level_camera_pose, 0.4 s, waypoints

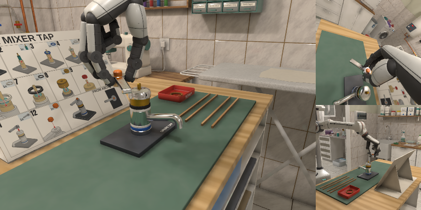R -83 106 466, -1 100 6, -93 1 -37, 22, tips 22 44 176, 34 87 178, 9 87 177, -14 61 80, -31 59 72. Camera 296, -1 35 94, 100 2 0
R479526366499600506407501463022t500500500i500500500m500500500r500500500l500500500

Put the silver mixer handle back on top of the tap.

R485524379501600499434500425007t503532489i497484495m499484493l501500500
